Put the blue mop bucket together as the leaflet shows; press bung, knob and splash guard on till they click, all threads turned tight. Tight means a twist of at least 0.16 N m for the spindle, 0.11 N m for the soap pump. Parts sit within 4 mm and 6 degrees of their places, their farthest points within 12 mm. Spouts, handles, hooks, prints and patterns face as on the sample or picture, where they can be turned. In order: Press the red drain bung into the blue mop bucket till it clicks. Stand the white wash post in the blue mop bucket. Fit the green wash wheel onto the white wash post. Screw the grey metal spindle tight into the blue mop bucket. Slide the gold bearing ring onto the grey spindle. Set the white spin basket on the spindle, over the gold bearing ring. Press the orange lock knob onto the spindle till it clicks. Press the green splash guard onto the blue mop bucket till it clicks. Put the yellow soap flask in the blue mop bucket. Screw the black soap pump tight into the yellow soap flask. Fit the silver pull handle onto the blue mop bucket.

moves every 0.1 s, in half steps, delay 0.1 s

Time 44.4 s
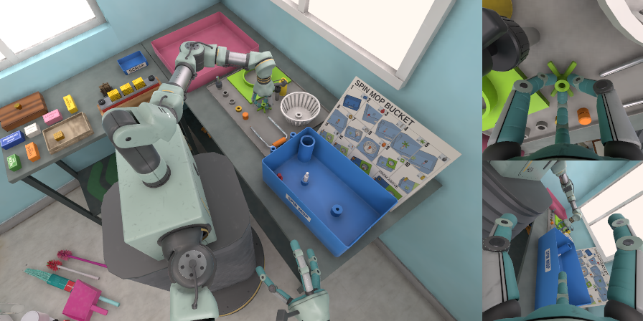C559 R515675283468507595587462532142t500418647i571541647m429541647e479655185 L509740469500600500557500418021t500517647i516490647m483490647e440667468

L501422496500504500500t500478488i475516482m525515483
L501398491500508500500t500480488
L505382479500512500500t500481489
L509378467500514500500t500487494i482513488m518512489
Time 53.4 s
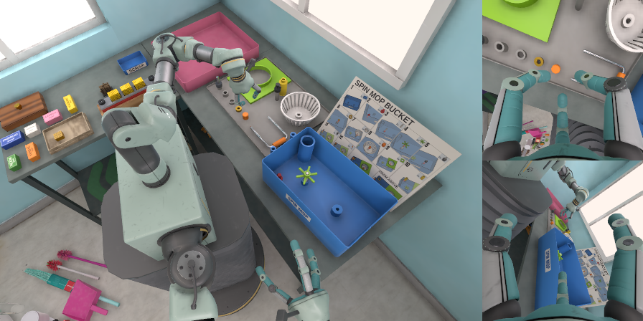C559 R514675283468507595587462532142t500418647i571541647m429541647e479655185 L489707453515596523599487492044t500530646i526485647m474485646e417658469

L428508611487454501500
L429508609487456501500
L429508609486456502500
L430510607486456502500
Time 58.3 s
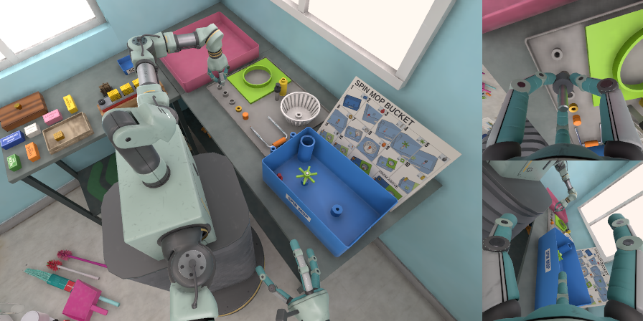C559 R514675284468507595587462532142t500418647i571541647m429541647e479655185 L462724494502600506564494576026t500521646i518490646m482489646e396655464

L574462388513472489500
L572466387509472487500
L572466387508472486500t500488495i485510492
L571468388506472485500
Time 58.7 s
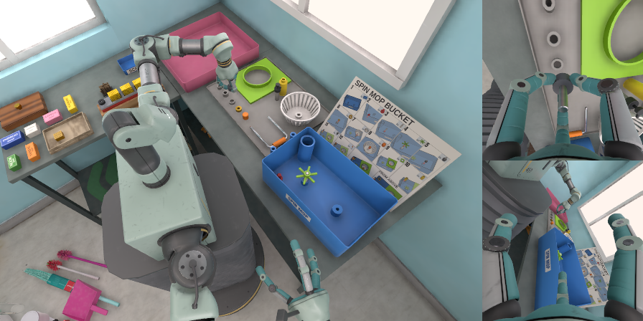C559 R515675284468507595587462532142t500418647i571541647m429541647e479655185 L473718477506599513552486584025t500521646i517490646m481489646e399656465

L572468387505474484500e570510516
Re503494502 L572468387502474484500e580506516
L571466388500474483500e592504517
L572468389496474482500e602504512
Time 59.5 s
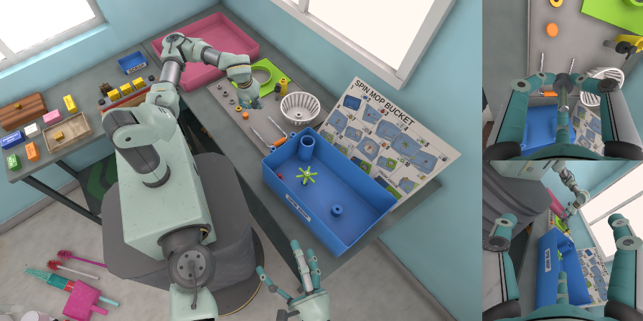C559 R515675283468507595587462532142t500418647i571541647m429541647e479655185 L499708439521596517520479596025t500521646i518490646m482490646e427658469

L571466391486474485500
L572466389485476487500
L571468391483476490500
L570468390481476492500
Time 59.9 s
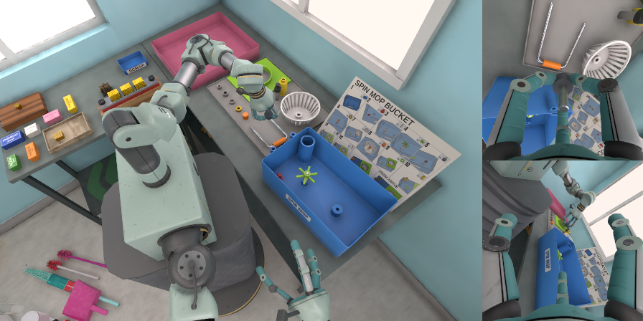C559 R515675283468507595587462532142t500418647i571541647m429541647e479655185 L514702417527595513502486599025t500521646i518490646m482490646e456659464

L571468391480474493500
L571466391481474496500
L571466391481476499500
L571466391483476500500
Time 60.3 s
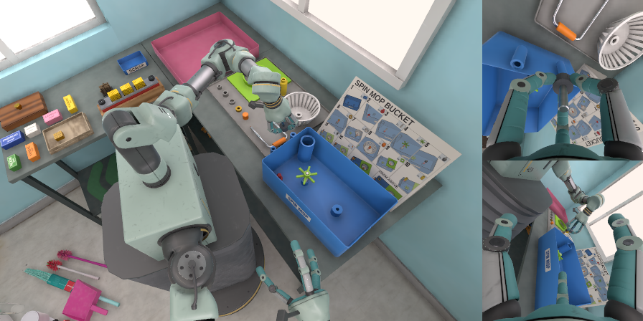C559 R515675283468507595587462532142t500418647i571541647m429541647e479655185 L525697400528596507488496599025t500521646i518490646m482490646e473659456

L571466391482476502500
L571466391483474503500e597480410
Re503498502 L571466391484474505500e587470407
L571466391485474507500
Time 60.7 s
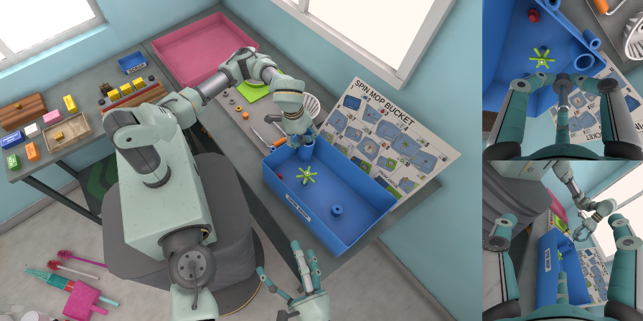C559 R515675283468507595587462532142t500418647i571541647m429541647e479655185 L540691378525597501471507595025t500521646i518490646m482490646e495656438

L571468391487474508500
L573470392490474510500
L573474392492474511500
L571490391492474511500
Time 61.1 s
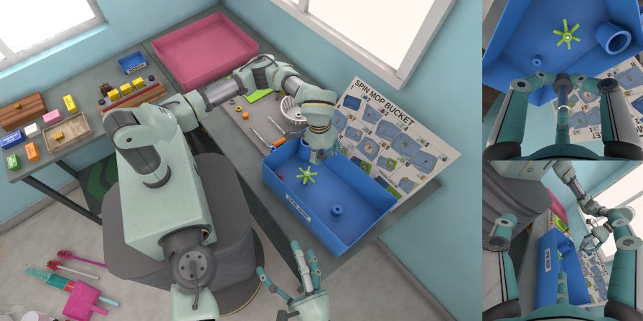C559 R515675283468507595587462532142t500418647i571541647m429541647e479655185 L553686359519598498455510589025t500521646i518490646m482490646e508651418

L569512394493474513500
L561548406496474512500
L552578421498472513500e528530392
L539606442501472513500e519550412
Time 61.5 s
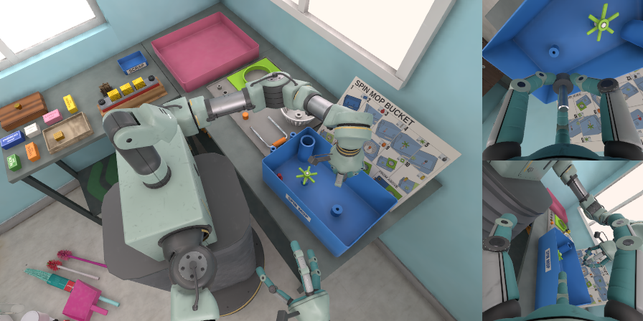C559 R515675283468507595587462532142t500418647i571541647m429541647e479655185 L563690343511599497443509582025t500521646i518490646m482490646e514651401

L528618461501472513500e511566427
L515624479501474513500
L508618489502476511500
L501596496501482508500
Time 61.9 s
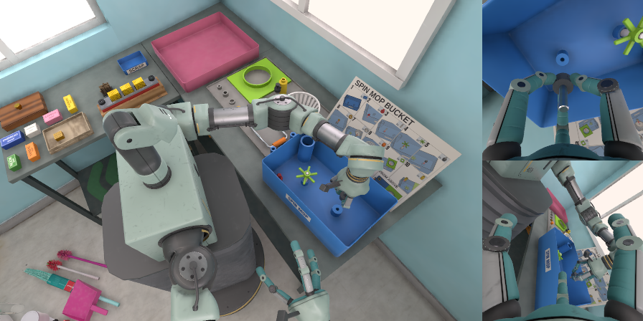C559 R515675283468507595587462532142t500418647i571541647m429541647e479655185 L568714336502600499428502570025t500521646i518490646m482490646e517664386

L498570499
L497538500502496501500
L496516502500498500500t500491497i490506496m509506496
hold
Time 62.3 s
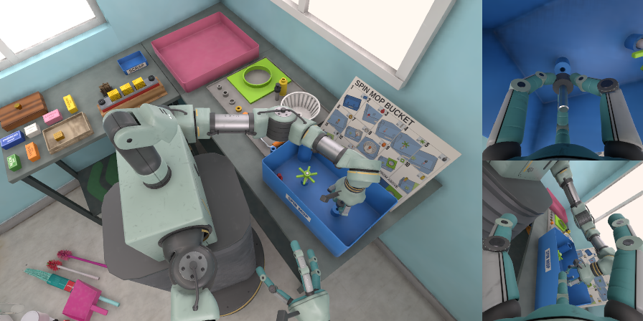C559 R515675283468507595587462532142t500418647i571541647m429541647e479655185 L568723336500600500425500566026t500521646i518490646m482490646e516670384

Lt500491496
hold
L497496500
hold
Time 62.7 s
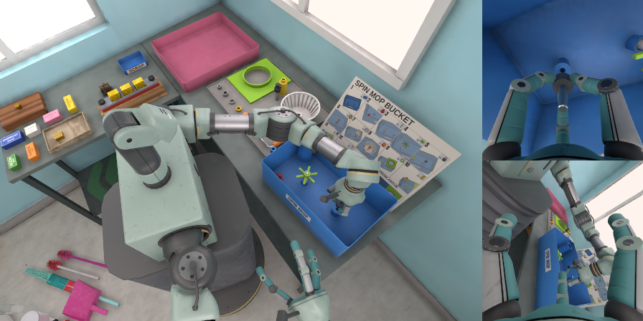C559 R515675283468507595587462532142t500418647i571541647m429541647e479655185 L568724336500600500425500566026t500521646i518490647m481489646e516670384

L497502500
L497512500
L497520500499500502500
L497520500
L497518500
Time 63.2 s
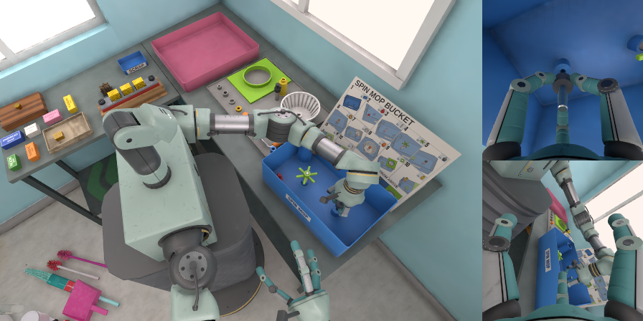C559 R515675283468507595587462532142t500418647i571541647m429541647e479655185 L568726336499600500425500566026t500521646i518490647m481489646e516672383

L496514502
L496512502
L496512502
L496510502
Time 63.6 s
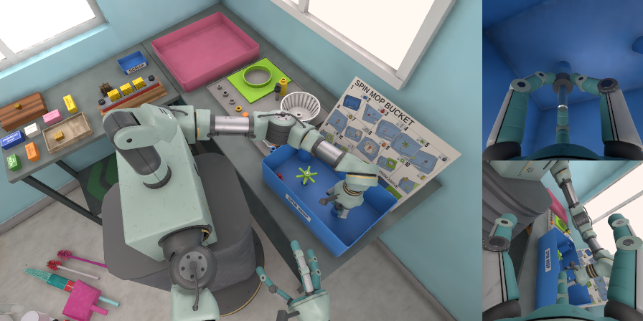C559 R515675283468507595587462532142t500418647i571541647m429541647e479655185 L568729336499600500425500566026t500521646i518490647m481489646e516674383

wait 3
L497496500
hold
L497498500
L497504500
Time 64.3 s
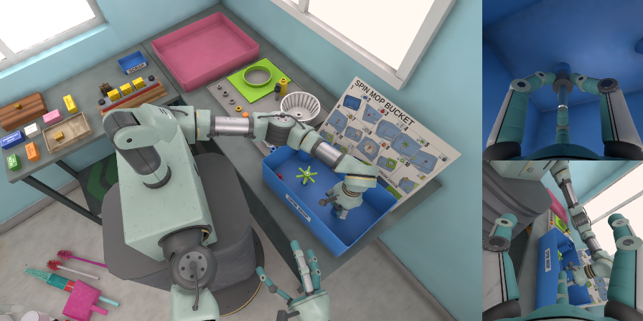C559 R515675283468507595587462532142t500418647i571541647m429541647e479655185 L568731336499600500425500566026t500521646i518490647m481489646e516674383

L497508500
L496510502
L496508502500524500500
L497504500500566500500t500490496i490507495m511507495e504480495
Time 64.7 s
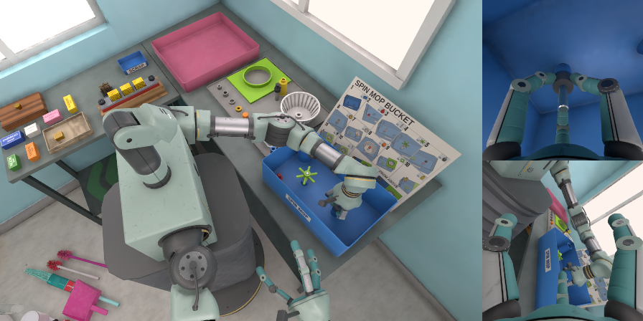C559 R515675283468507595587462532142t500418647i571541647m429541647e479655185 L568732336499600500425500566026t500521646i518490647m481490646e515675383

L497502500500604500500t500489496i488509494m513507494
L499502502500624500500t500488495i487510493m515508493
L498502503500630500500t500487494m515508492
L498502503500632500500i486509493
